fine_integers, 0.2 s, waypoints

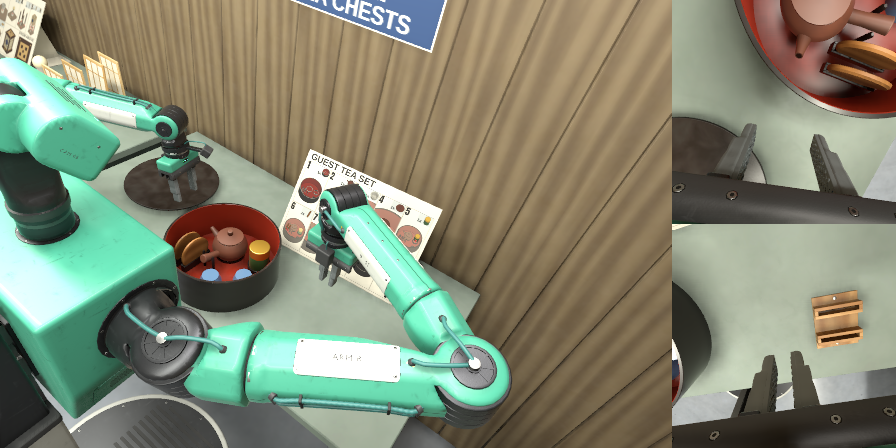R 439 -270 228, 0 1 -100, 0 -100 -1, 15. L 482 252 149, 2 -12 -99, -98 -17 0, 55. Base. Camera -119 -559 929, 67 35 -66, 57 -81 15
43868,-26962,22813,-31334,-31,-22,1473,48177,25210,14900,23417,-19621,1423,5524,0,0,0

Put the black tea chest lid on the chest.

43868,-26942,22857,-31384,-186,78,1473,52328,33909,13574,23767,-19828,817,5524,-13,-3,-5
